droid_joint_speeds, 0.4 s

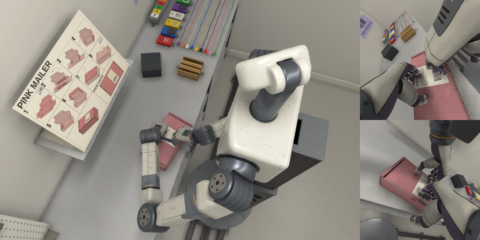R joints -16 10 -50 120 -35 -85 60, 282 -29 856, -8 2 -100, 97 -21 -8, 60, tips 15 9 124, 20 84 125, 4 85 125, -13 85 122, -27 87 109. L joints 37 24 -74 97 55 -57 -23, 393 -30 854, -1 9 -100, -6 99 9, 54, tips 15 -14 124, 21 -79 125, 4 -87 127, -13 -81 122, -28 -83 109. Torso joints 841. Base. Camera 164 412 2122, 13 -40 -91, -94 -33 1

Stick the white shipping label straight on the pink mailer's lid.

[-0.02, 0.23, 0.20, 0.32, 0.24, -0.07, -0.14, 0.23, 0.000, -0.014, 0.000, 0.001, 0.016, 0.000, 0.000, 0.014, 0.000, 0.000, 0.014, 0.000, 0.000, 0.013, -0.005, 0.06, 0.18, 0.08, 0.14, 0.16, -0.07, -0.07, 0.33, 0.000, 0.015, 0.000, 0.001, -0.019, 0.001, 0.000, 0.010, -0.003, 0.000, -0.014, 0.000, 0.000, -0.010, 0.000, 0.002, 0.000, 0.000, 0.000]
